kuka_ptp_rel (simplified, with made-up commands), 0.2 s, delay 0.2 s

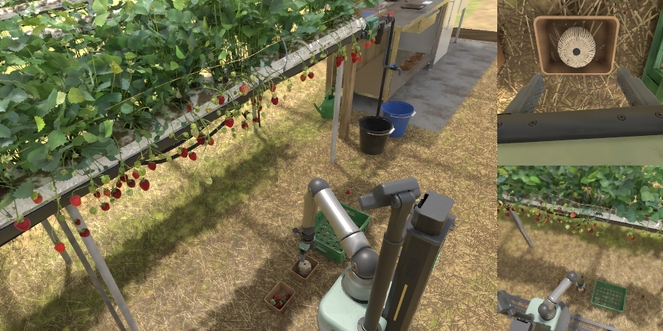R joints 27 67 -1 105 8 8 -40, 441 -212 171, 0 0 -100, 9 -100 0, 96. Torso joints 81. Camera -229 894 1781, 56 -58 -59, -75 -65 -8

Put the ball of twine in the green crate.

PTP_REL {A1 -0.33, A2 4.31, A3 0.14, A4 -3.54, A5 0.02, A6 -0.78, A7 0.42}
